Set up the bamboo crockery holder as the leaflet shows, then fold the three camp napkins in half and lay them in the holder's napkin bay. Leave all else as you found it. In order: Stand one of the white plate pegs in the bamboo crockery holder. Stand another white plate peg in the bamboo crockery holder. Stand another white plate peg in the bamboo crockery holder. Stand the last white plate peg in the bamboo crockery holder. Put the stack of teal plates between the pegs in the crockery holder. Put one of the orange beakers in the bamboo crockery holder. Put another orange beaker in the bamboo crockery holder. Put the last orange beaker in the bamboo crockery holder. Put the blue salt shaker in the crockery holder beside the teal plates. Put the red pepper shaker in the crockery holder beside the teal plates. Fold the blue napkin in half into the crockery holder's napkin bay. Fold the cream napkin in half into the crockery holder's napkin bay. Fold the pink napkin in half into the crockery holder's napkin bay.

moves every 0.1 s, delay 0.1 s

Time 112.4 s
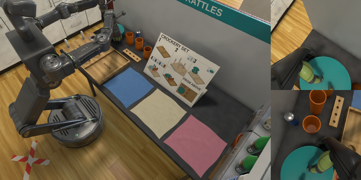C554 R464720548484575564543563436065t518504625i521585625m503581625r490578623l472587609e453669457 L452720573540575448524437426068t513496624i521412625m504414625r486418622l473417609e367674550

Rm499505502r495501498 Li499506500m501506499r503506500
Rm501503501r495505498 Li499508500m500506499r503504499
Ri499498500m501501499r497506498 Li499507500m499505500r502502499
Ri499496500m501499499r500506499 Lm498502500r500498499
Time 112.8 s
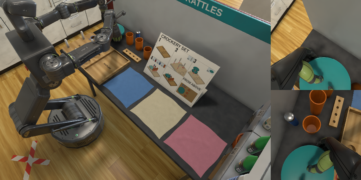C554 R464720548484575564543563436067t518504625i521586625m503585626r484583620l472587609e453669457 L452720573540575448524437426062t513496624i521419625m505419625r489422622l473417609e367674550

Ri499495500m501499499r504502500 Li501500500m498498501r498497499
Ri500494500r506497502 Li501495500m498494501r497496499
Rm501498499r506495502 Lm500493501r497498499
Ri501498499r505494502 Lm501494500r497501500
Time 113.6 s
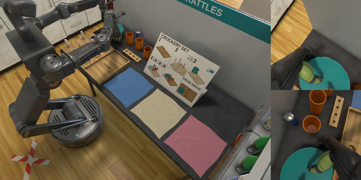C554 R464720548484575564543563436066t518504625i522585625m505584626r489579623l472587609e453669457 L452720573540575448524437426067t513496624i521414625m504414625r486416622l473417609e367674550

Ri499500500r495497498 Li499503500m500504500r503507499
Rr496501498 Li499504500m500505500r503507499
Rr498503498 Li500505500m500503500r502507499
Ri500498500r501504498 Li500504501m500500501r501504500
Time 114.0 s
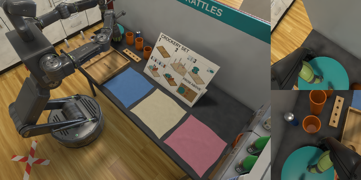C554 R464720548484575564543563436067t518504625i521586625m504584625r484581621l472587609e453669457 L452720573540575448524437426063t513496624i520418625m504418625r489421621l473416609e367674550

Ri500496500r505503499 Li501501501m500498500r499502500
Ri500495500r505500501 Li501498501r497499500
Ri500494500r505495502 Li500497500r497497500
Ri500495500r504494502 Li500498499r497497500
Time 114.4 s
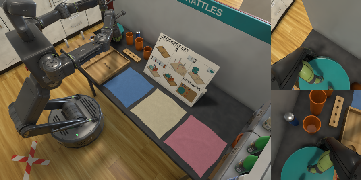C554 R464720548484575564543564436065t518504625i521583625m504585625r489584621l472587609e453669457 L452720573540575448524437426064t513496624i521417626m504416625r487418622l473416609e367674550

Rr502494502 Li500498499
Ri500501501r499493501 Li500499499r500502499l501500500
Ri500504501r496492500 Lm500501500r502505499l501502501
Ri500507500r496493498 Lm500502500r503507499l502502501
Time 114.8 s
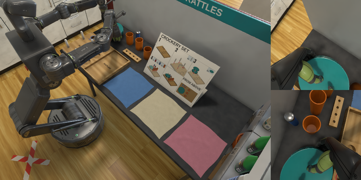C554 R464720548484575564543563436065t518504625i521583626m504585625r489580623l472587609e453669457 L452720573540575448524437426066t513496624i521415625m504415625r486417621l473416609e367674550

Ri500503499r495497498 Li500501500m500503500r503506500l501502501
Ri500500499r496500498 Li500502501r503505500l500498500
Rr498502498 Li499503501r502504501l499496499
Ri500497500r502502498 Lr501503501
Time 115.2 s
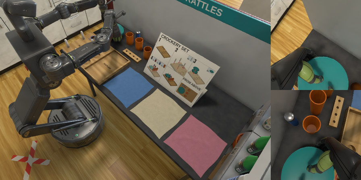C554 R464720548484575564543563436067t518504625i521586625m504585625r484581621l472587609e453669457 L452720573540575448524437426064t513496624i521416626m504417625r489420621l474415610e367674550

Ri500496500r505501499 Li500501500m500500499r499502501
Ri499495500r505499501 Li500499499m500499499r497501500l499499500
Ri499495500r505496502 Lm500498500r497500499
Ri499496501r504494502 Lr497499499
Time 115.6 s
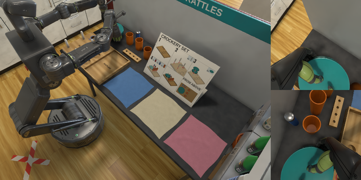C554 R464720548484575564543564436065t518504625i521582625m504585625r489583621l472587609e453669457 L452720573540575448524437426064t513496624i521417625m504416625r487418622l472413609e367674550

Ri500498501r502494502 Lr498499499
Ri501502500r499493501 Lr500500499
Ri501505499r496494500 Li501500501m500501500r503503499
Rr495496498 Lm500503500r503506499
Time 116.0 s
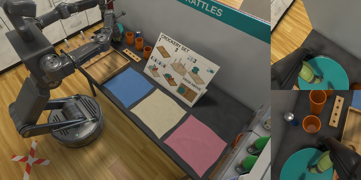C554 R464720548484575564543563436065t518504625i521582626m504585625r490580623l472587609e453669457 L452720573540575448524437426066t513496624i521415625m504415625r485416621l472413609e367674550

Ri500502500r495501498 Li501502501m500504500r503507500
Ri500499500r496505498 Lm500504500r503506500
Rr498505497 Li500502500r502504501
Ri500496500r502502498 Li500500499m500501500
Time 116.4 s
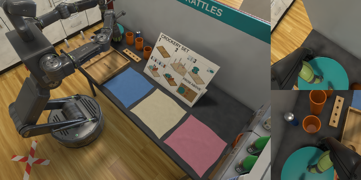C554 R464720548484575564543563436067t518504625i521586625m504585625r484584621l472587609e453669457 L452720573540575448524437426063t513496624i522417626m504418625r490420621l472413609e367674550

Ri499495500m501499501r505498499 Lm500498499r498502501
Ri499495500m501498501r506492501 Lm500496499r497501500
Ri499495500r505494502 Li499499500m500497500r497501499
Ri500498500m500500499r504494502 Lr497500499
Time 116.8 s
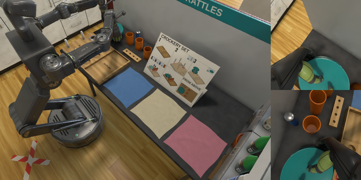C554 R464720548484575564543563436064t518504625i520582625m505583626r490582621l472587609e453669457 L452720573540575448524437426065t513496624i521416625m504415625r487418622l472413609e367674550

Ri500501500r501494502 Lm500501500r499501499
Ri501504501r498494502 Lm500501500r501502499
Ri501506500r495494500 Lr503505499
Ri501503500r495495498 Li501501500m500502500r503507499
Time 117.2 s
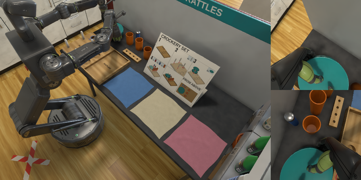C554 R464720548484575564543563436066t518504625i521584626m504584625r489581624l472587609e453669457 L452720573540575448524437426066t513496624i521415625m504415625r486417621l472413609e367674550

Ri500500499r495499498 Lm500503501r503506500
Rr497502498 Li501502500
Ri499498500r500503498 Li500502500m500501500
Ri499496500m499500501r504501498 Li499501500m500499499r500503501
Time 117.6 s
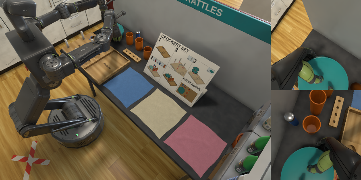C554 R464720548484575564543563436067t518504625i521586625m504585625r484583621l472587609e453669457 L452720573540575448524437426064t513496624i522417625m504417626r489420621l472413609e367674550

Ri499495501m499499501r505499498 Li499499500r499502501
Ri500494500r505496500 Lm500499500r497502501
Ri500495500r505493501 Lr497502500
Ri501496500r503494502 Lr498501499
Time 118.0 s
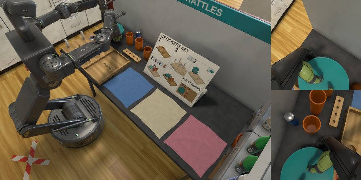C554 R464720548484575564543563436064t518504625i521581626m503584626r490582621l472587609e453669457 L452720573540575448524437426065t513496624i521416625m504416625r486418623l472413609e367674550

Ri501500500r500494502 Lr500500499
Ri501504500r496495502 Lr502500499
Ri500507499r495496501 Lr503501499
Ri500505500r495496500 Lm500502499r503503499
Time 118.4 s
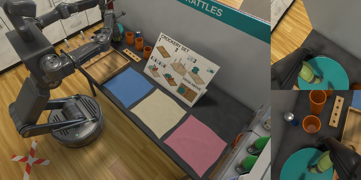C554 R464720548484575564543563436066t518504625i522584625m503584626r487580623l472587609e453669457 L452720573540575448524437426066t513496624i521415625m504415625r487416622l472413609e367674550

Ri499501500r496498498 Li500501500m500503499r503506499
Rr498502498 Li500502500m500503499r502507499
Ri500498500r502504498 Lm500503500r500506500
Ri500497500m501500499r505503498 Li500501500r498505500
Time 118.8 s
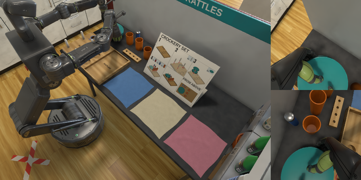C554 R464720548484575564543563436067t518504625i521586625m503584626r484583622l472587609e453669457 L452720573540575448524437426064t513496624i521417625m504417625r489420621l472413609e367674550

Ri500495500m501500499r505500498 Li500499500m500500501r498503501
Ri500494500m502500499r505495498 Lm500498501r497502501
Rm501500499r504492500 Lm500498500r498501501
Rm499500500r502493502 Lr499500500
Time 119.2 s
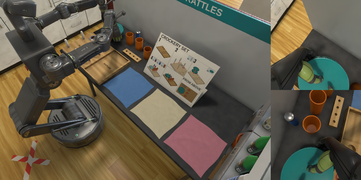C554 R464720548484575564543563436065t518504625i521582625m505584625r491582620l472587609e453669457 L452720573540575448524437426065t513496624i521416625m504416626r486419623l472413609e367674550

Ri499500500r498494503 Lr501501499
Ri499503500m499500501r496494502 Lr503500499
Ri499506500r496495501
Ri500506500r496496500 Lr503502499
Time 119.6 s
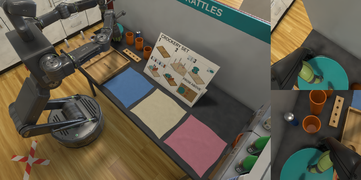C554 R464720548484575564543563436066t518504625i520584625m504584625r487580623l472587609e453669457 L452720573540575448524437426066t513496624i521415625m504415625r488417622l472413609e367674550

Ri500502500r496497498 Li500501500m500502500r502504499
Ri501499500r498500498 Li500502500r501506499
Ri501497500r501503498 Lm499503500r499507500
Rr505503498 Li501502500r498506500
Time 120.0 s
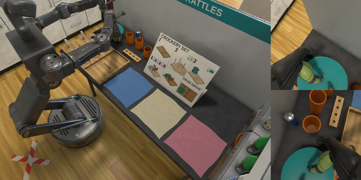C554 R464720548484575564543563436067t518504625i521586625m504584625r484582621l472587609e453669457 L452720573540575448524437426064t513496624i521416625m504417625r489419621l472413609e367674550

Ri500497500r505500498 Li500501500m500501500r498505500
Ri500496500r505497499 Li500499500m501499500r498503500
Ri499495500r504493500 Lm501498500r499501500
Rt497506500i500501500m500494500r498500502l500494500 Lt502494500i503505500m502506500r501521491l502517500
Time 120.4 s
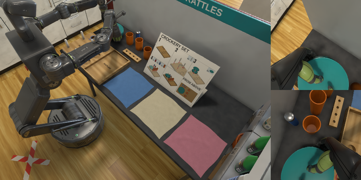C554 R464720548484575564543563436065t518504625i521583625m504584625r490582620l472587609e453669457 L452720573540575448524437426064t513496624i521416625m504417625r486420622l472413609e367674550

Rt497512500i500502500m500488500l500488500 Lt502488500i503511500m502512500r504541459l507544483
Rt498512500m500488500l500489500 Lt502487500i502511500r504537445l507546457
Rt499511500m500501500l500501500 Lt501493500i500505500m501505500l503527452
Rt498501500i500497500m501498499l500502500 Lt496496500i499500500m500499500
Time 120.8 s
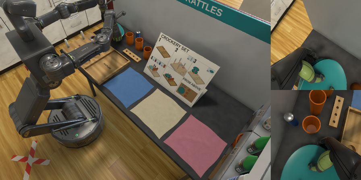C554 R464720547484575564543564436055t518514625i521588625m503579627r487584622l472576609e453669457 L452720573541575448524436427047t519489625i524426626m506428625r490459571l478463571e366674550

Rt497503499i500496500m501497498r500499500 Lt497493499i500505499m500504499
Rt498502499i499494500l500501500 Lt497492499i500505499r500500497l501500497
Rl500501500 Lr500500497l501500497
Lr500500497
